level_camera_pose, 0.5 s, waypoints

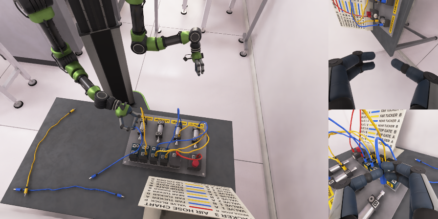R -137 896 411, 54 26 -80, -83 -1 -56, 0, tips 0 -9 126, 12 4 132, -12 9 130. L 241 874 767, 18 47 -86, 2 88 48, 31, tips 0 24 129, 12 -24 130, -12 -24 130. Base. Camera 1073, 2 86 51, 100 -2 0
R466724353554526420417499444000t500500500i500500500m500500500 L560718442518547414502588548031t500500500i500500500m500500500 B500500500

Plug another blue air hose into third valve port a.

R482733336558509419420493441000t500512492i500487490m500489493 L560718442518547414502587549031 B501500500
